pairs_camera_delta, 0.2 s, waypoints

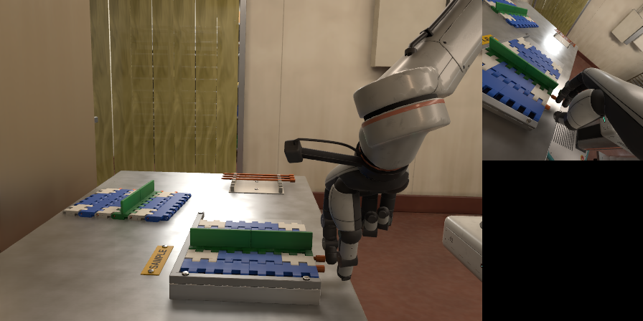R 155 152 684, -1 96 28, 5 -28 96, 21, tips 21 45 177, 34 87 178, 8 87 178, -14 57 93, -30 56 84. Base. Camera 315, 2 -98 -19

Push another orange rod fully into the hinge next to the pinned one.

position x=-7 y=+0 z=+0 rotation rx=-0.1 ry=-0.2 rz=+0.4 thumb thumb_x=+0 thumb_y=+1 thumb_z=+0 middle middle_x=+0 middle_y=+0 middle_z=+0 ring ring_x=+0 ring_y=+0 ring_z=+0 little little_x=+0 little_y=+0 little_z=+0 | base forward=+0 left=+0 turn_left=+0.0
